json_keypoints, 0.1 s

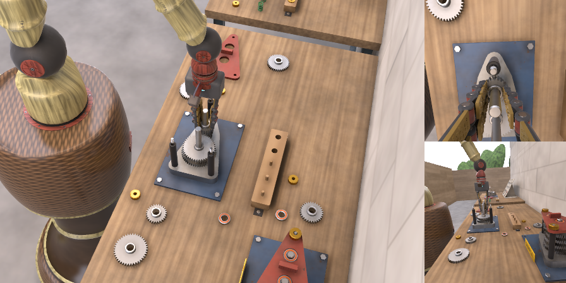R 423 -33 944, 0 0 -100, 94 -34 0, 25. Camera 385 -898 2018, 4 59 -80, 100 -6 0
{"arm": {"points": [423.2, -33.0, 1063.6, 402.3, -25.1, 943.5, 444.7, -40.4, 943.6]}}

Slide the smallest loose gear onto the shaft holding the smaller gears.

{"arm": {"points": [423.0, -33.2, 1062.2, 393.1, -22.1, 942.1, 453.6, -43.8, 942.2]}}
